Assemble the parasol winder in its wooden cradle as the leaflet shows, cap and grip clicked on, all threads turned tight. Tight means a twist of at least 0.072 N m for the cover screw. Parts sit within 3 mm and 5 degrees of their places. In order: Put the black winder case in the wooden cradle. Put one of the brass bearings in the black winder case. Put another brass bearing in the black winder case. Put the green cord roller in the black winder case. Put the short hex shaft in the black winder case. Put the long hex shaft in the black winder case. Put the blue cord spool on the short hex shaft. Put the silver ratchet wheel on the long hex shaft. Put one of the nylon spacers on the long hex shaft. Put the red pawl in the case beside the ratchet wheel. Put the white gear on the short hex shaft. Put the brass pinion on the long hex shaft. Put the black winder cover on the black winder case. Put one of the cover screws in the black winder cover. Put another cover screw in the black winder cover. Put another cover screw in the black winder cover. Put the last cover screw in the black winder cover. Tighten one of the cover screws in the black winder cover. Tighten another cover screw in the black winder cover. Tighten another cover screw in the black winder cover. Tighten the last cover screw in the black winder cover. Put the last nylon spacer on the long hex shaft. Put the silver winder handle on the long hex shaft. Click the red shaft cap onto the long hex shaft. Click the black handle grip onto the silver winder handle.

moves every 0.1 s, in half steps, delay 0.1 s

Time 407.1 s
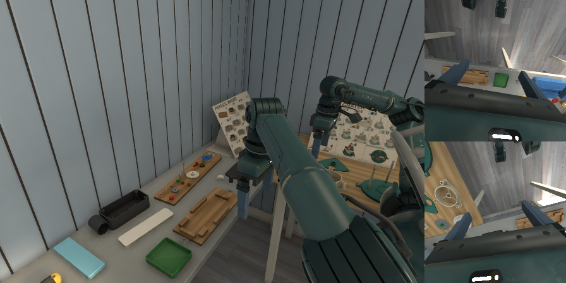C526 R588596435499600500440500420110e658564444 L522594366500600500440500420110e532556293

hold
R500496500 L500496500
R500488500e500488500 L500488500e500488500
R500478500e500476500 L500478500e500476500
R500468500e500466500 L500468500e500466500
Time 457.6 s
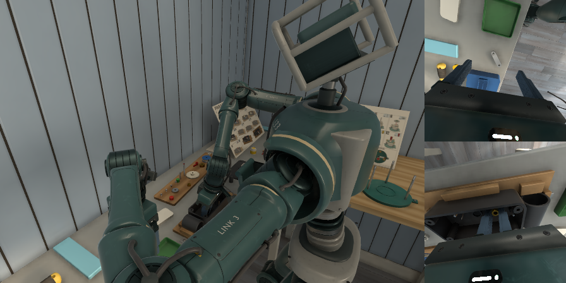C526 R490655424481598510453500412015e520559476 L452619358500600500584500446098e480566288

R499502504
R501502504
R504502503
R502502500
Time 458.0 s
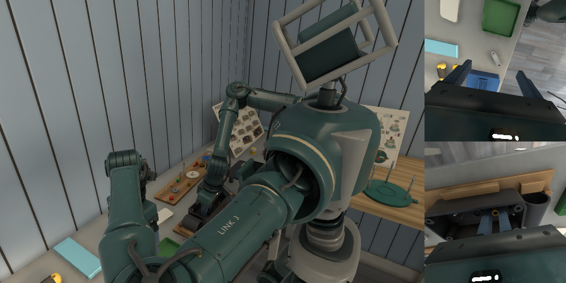C526 R489655424480598510453500412015e520559477 L452619358500600500584500446098e480566288

hold
R498504498
hold
hold
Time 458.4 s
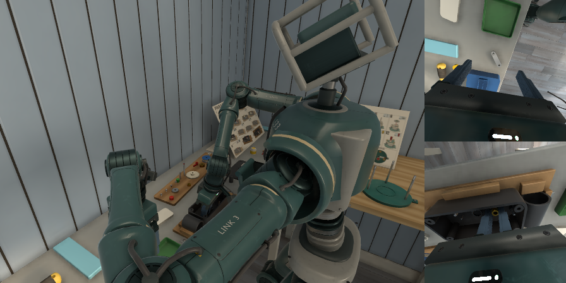C526 R490655424480598510453500412015e520559477 L452619358500600500584500446098e480566288

R500504500
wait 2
R500502500
hold
R498500502
hold
R498500500
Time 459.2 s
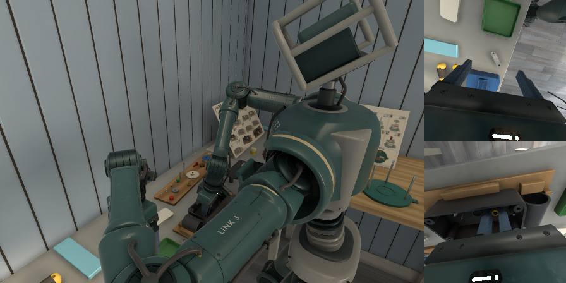C526 R489655424481598510453500412015e520559477 L452619358500600500584500446098e480566288

R498502498
R501502496
R503502496
R504502499
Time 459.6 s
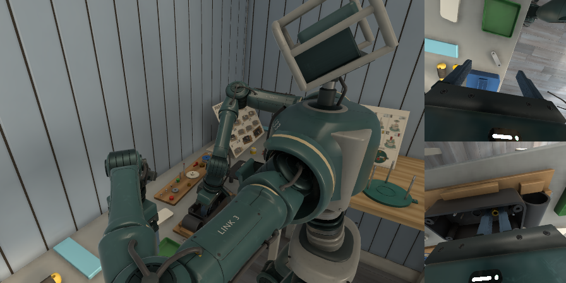C526 R489655424480598511453500412015e520559476 L452619358500600500584500446098e480566288

R504502503
R501502504
R499500506
R495500505
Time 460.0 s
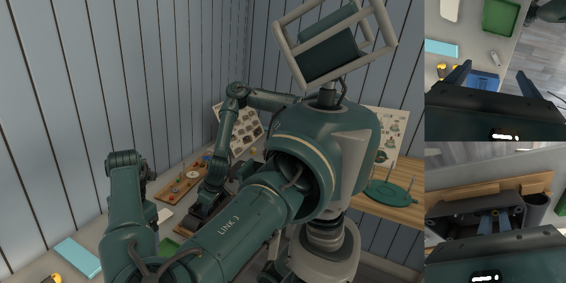C526 R490655424480598510453500412015e520559477 L452619358500600500584500446098e480566288

R494502501
R494502497
R497502493
R501502494
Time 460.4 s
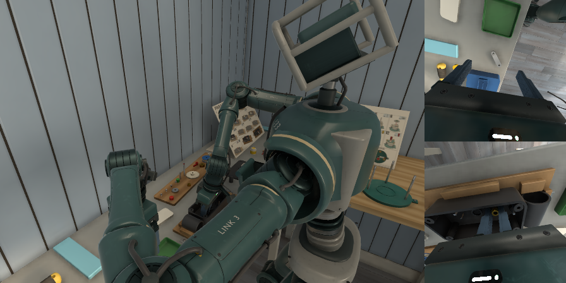C526 R489655424481598510453500412015e520559477 L452619358500600500584500446098e480566288

R505502495
R504502499
R499502504
hold
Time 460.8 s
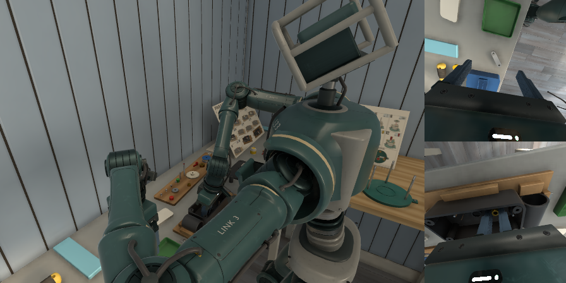C526 R490655424480598510453500412015e520559476 L452619358500600500584500446098e480566288

R499504504
hold
hold
R500502500
R500500500500500500510
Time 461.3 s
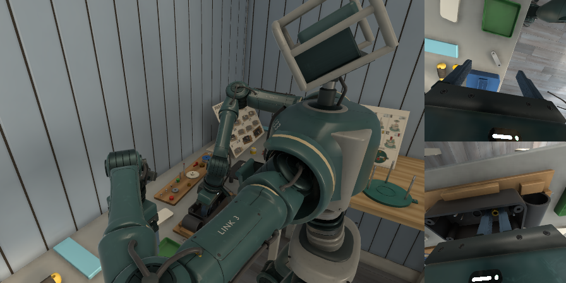C526 R490655424480598510453500412015e520559477 L452619358500600500584500446098e480566288

R500500500500500500508
hold
hold
hold
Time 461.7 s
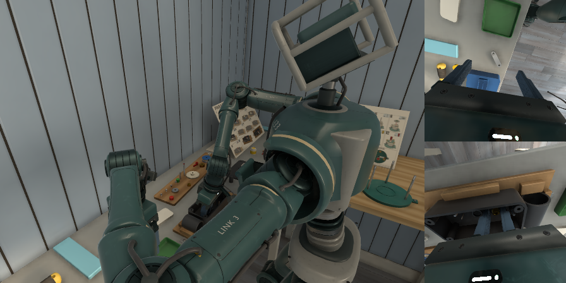C526 R490655424480598510453500412023e520559477 L452619358500600500584500446098e480566288

hold
hold
R500498500500500500477
hold
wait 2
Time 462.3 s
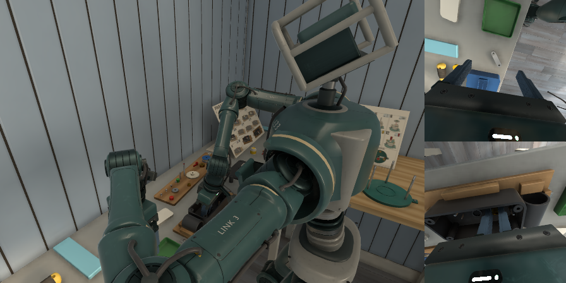C526 R490654424480598510453500412014e520559477 L452619358500600500584500446098e480566288

hold
R498500500
R498500502
R498500502
R498500502500500500510
R498500502502500500509
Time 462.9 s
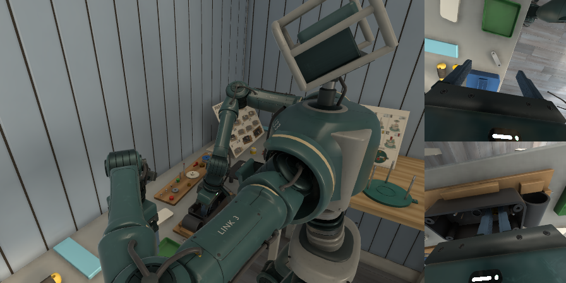C526 R489654424481598510453500412014e520559477 L452619358500600500584500446098e480566288

R500500500
hold
hold
hold
R500472500e505478505
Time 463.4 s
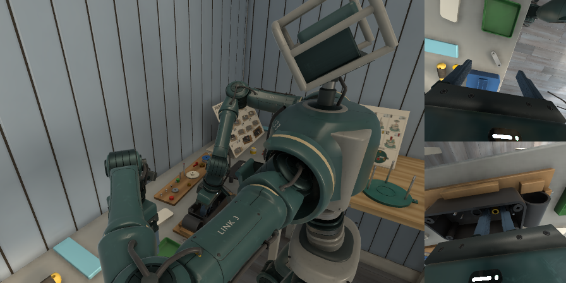C526 R489654424480597511453500412023e520559476 L452619358500600500584500446098e480566288

R497444504e513454510
R489424520
R479422543498502498504
R468450574495500493500
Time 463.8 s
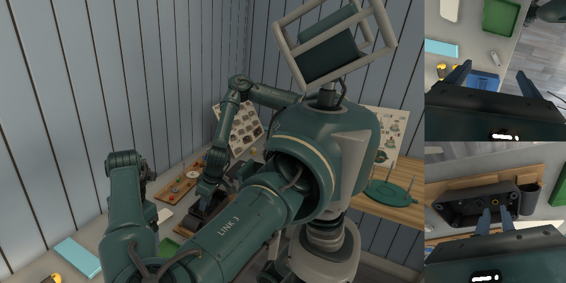C526 R488644426480597511453500412023e523551479 L452619358500600500584500446098e480566288

R456482598494500489500
R452502610492500485500
R452504612493500483500
R454502610493500483500
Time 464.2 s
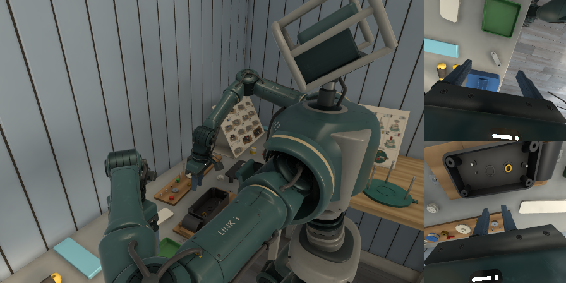C526 R480638445488599506453500412027e531551492 L452619358500600500584500446098e480566288

R454502608492500485500
R456508598494500489500
R463514581497500493500
R478524551
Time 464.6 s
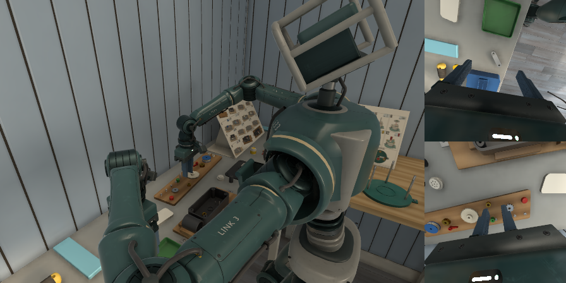C526 R470638468499600500453500412027e534558498 L452619358500600500584500446098e480566288

R488530522
R497522508
hold
hold
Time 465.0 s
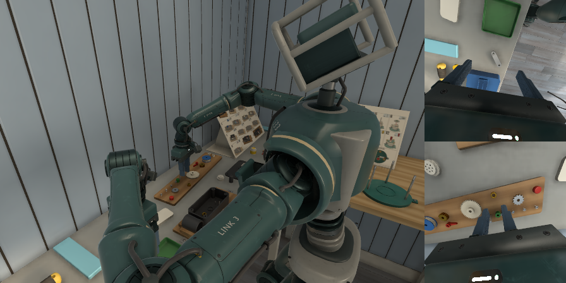C526 R467643475500600500453500412027e534563498 L452619358500600500584500446098e480566288

hold
R509518493
R520536487
R522544487
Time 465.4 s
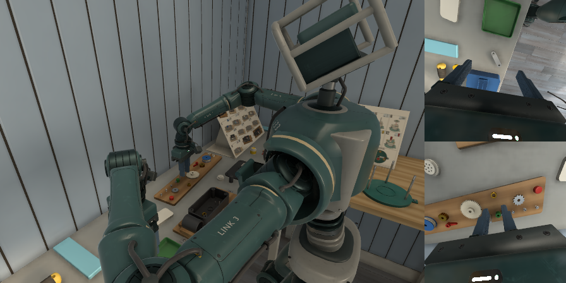C526 R468645474500600500453500412027e534563498 L452619358500600500584500446098e480566288

R518540491e498512500
R511538494
R503530496
R500518500
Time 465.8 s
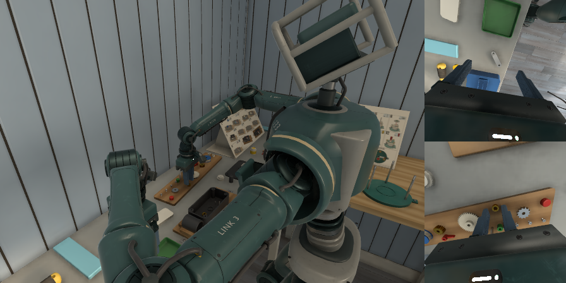C526 R472653472500600500453500412027e534566498 L452619358500600500584500446098e480566288

hold
hold
R500500500500498500473
R500500500
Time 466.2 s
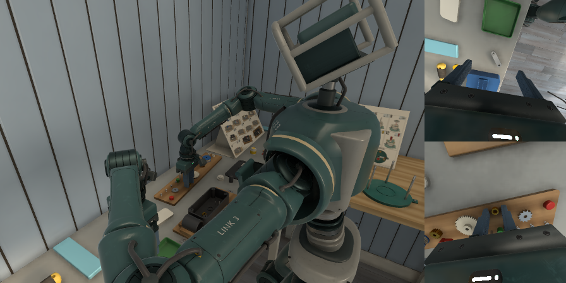C526 R472656472500600500453500412027e533568498 L452619358500600500584500446098e480566288

R500500500500500500500
hold
hold
hold
R503470496
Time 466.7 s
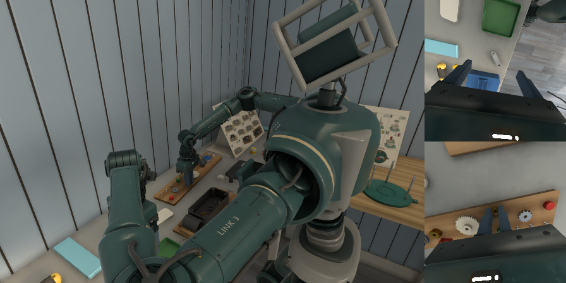C526 R472656472500600500453500412014e533568498 L452619358500600500584500446098e480566288

R506442489
R522428461
R542436430
R555458408e498454489
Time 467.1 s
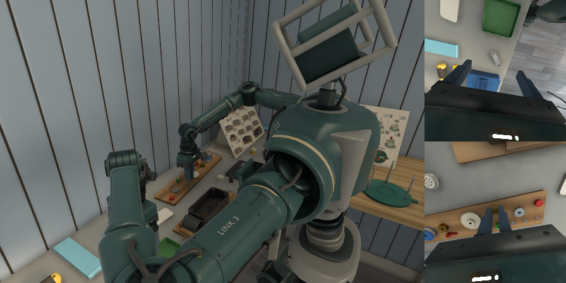C526 R474646468500600500453500412014e535561499 L452619358500600500584500446098e480566288

R561484396e487468480
R564498391e480480472
R561506396e475488468
R552526415e471504465
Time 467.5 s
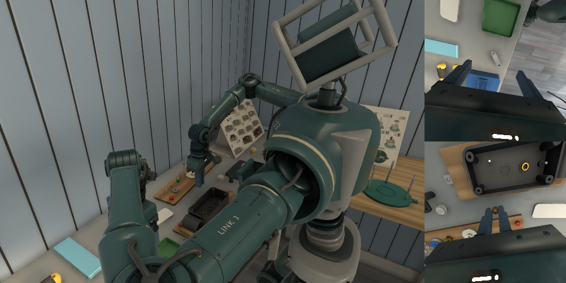C526 R486641447500600501453500412014e533554495 L452619358500600500584500446098e480566288

R538546439e471520467
R522552465
R506542487
R500524498
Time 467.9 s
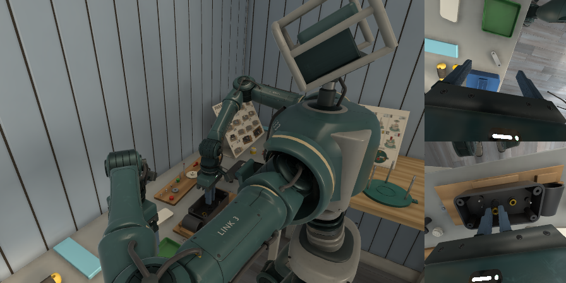C526 R495649433500600501453501412014e527557489 L452619358500600500584500446098e480566288

hold
hold
hold
R500502500
R500504500
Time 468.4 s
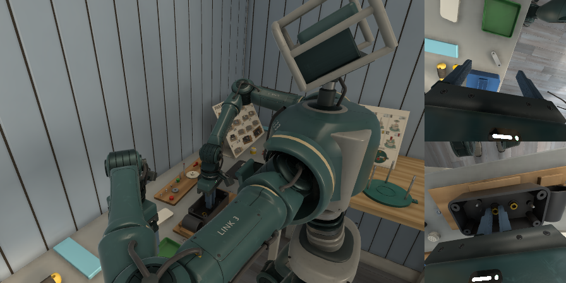C526 R495652433500600500453500412014e527559488 L452619358500600500584500446098e480566288

R500510500
R500514500
R500514500
R500510500
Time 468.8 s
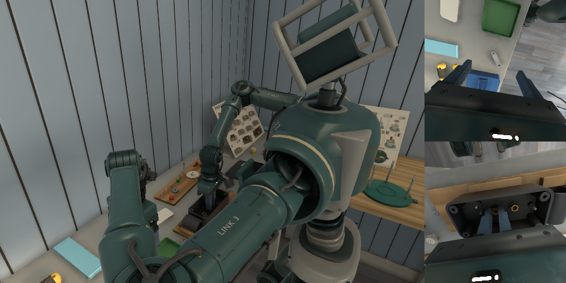C526 R495654433500600500453500412015e526560488 L452619358500600500584500446098e480566288

hold
R498508502
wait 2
R498504502
R498502502
R498500502
hold
R496500501
hold
R498502500
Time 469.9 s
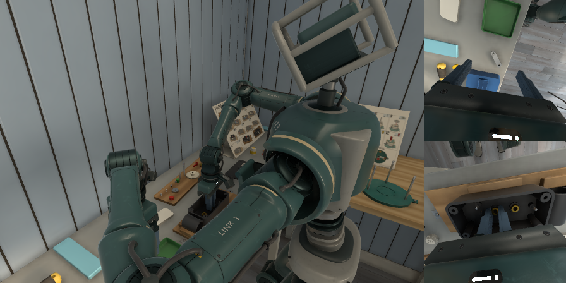C526 R495654433500600500453500412014e526560488 L452619358500600500584500446098e480566288

hold
R500502500
hold
R500502502
hold
R497502504
hold
R498502502
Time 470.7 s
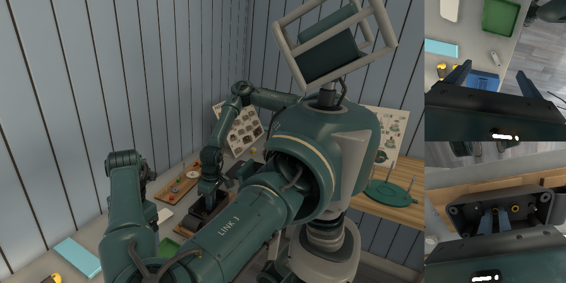C526 R495654433500600500453500412014e527560488 L452619358500600500584500446098e480566288

hold
hold
R498504502500500500500
hold
hold
R498502502
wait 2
R496500501
hold
R497500504
hold
R499500504
R500500502
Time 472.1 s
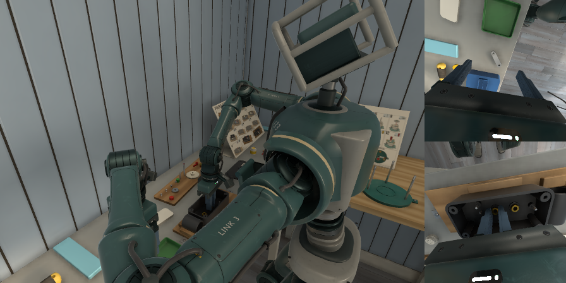C526 R495654433501600500453500412014e527560489 L452619358500600500584500446098e480566288

R500502500
R500502498
R498502498
R496502497
R494502499
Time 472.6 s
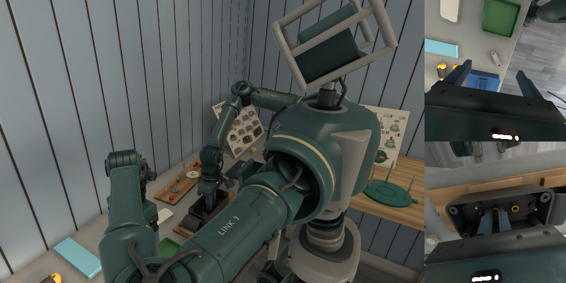C526 R495654433500600500453500412014e526560488 L452619358500600500584500446098e480566288

R496502501
R497502504
R499502504
hold
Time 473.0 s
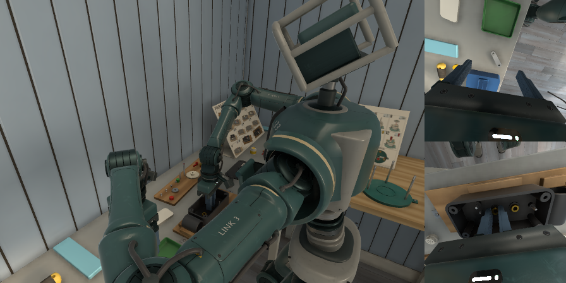C526 R495654433501600500453500412014e527560488 L452619358500600500584500446098e480566288

hold
R500502502
hold
R498504502
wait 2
R498502502
hold
R498500502
R495500503
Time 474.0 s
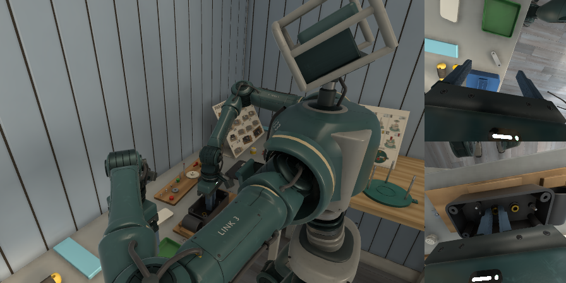C526 R495654433501600500453500412014e527560488 L452619358500600500584500446098e480566288

R496500501
R496500499
R498500498
R500500498
R502500500
R504500503
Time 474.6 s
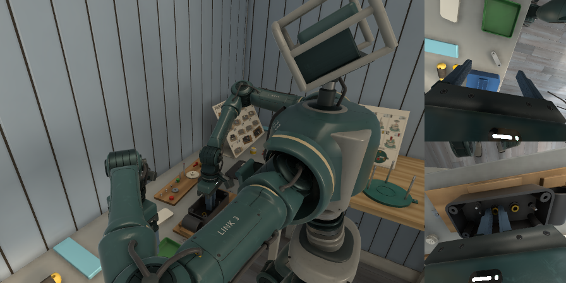C526 R495654433500600500453500412014e526560488 L452619358500600500584500446098e480566288

R501502504
R497502506
R495500503
R493500503
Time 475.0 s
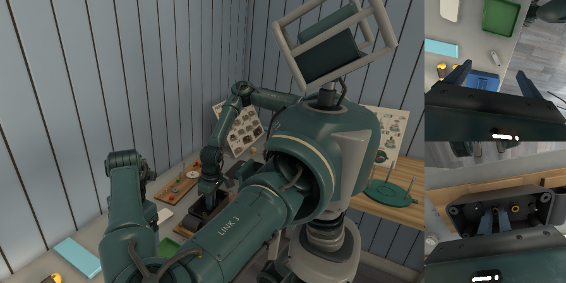C526 R495654433500600500453500412014e527560489 L452619358500600500584500446098e480566288

R494502499
R494502497
R497502495
R501502496
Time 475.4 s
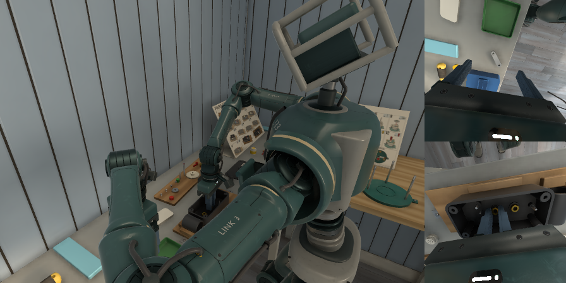C526 R495654433501600500453500412014e526561488 L452619358500600500584500446098e480566288

R500502500
R500502502
hold
R498504502
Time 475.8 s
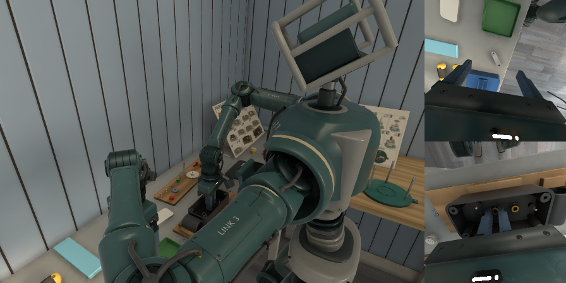C526 R495654433500600500453500412014e527561488 L452619358500600500584500446098e480566288

hold
hold
R500500500
R502498500
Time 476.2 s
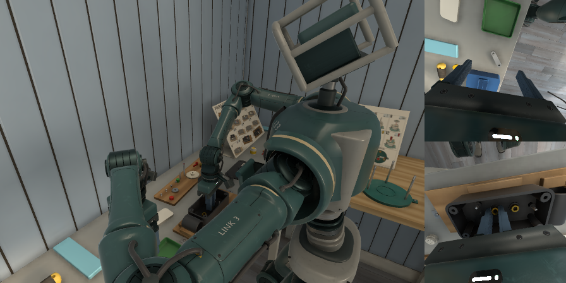C526 R495654433500600500453500412014e527561488 L452619358500600500584500446098e480566288

hold
hold
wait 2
R500504498
hold
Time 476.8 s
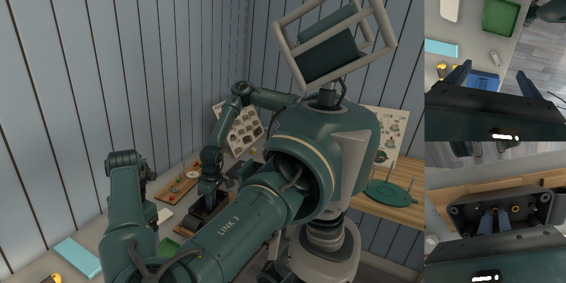C526 R495654433500600500453500412014e527560489 L452619358500600500584500446098e480566288

R500504500
hold
hold
R500502500
